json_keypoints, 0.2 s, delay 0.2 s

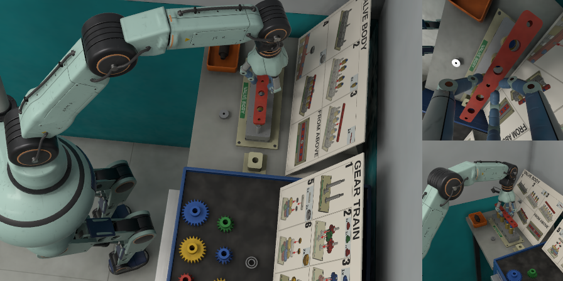R 551 -85 123, 0 0 -100, 87 -50 0, 28, tips 0 -28 146, 14 13 143, -14 13 143. Base. Camera 170 -748 1458, 13 39 -91, 92 -40 -4
{"arm": {"points": [550.7, -84.0, 243.2, 530.0, -72.7, 123.1, 571.5, -96.5, 123.3], "thumb": [0.0, -27.9, 146.4], "index": [14.1, 12.9, 143.3], "middle": [-13.8, 12.9, 143.5]}, "base": [0.0, 0.0, 0.000]}

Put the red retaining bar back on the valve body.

{"arm": {"points": [560.2, -88.2, 236.3, 536.7, -75.8, 118.1, 565.2, -92.6, 115.3], "thumb": [0.0, -14.3, 141.4], "index": [10.3, 5.1, 140.7], "middle": [-9.7, 4.7, 140.7]}}
